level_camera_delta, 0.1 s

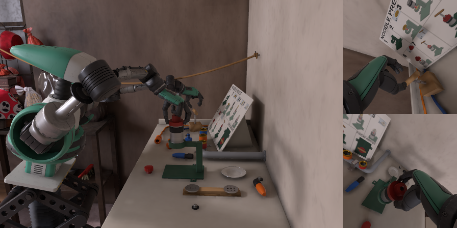R 9 358 1191, 1 100 1, 99 -1 -12, 54, tips 9 13 124, 25 83 125, 6 82 125, -10 43 56, -22 42 51. L 124 432 1744, 18 87 45, -96 25 -10, 33, tips 15 -23 124, 24 -71 125, 6 -71 125, -10 -40 66, -22 -39 60. Base. Camera 1368, -1 27 96, 100 3 0

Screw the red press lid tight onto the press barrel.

R501489501500502500501t500499500i500501500m500501500r500499500l501499501 L498526499500500500493t500495499i500503500m500502500r500500500l501500499 B500500500
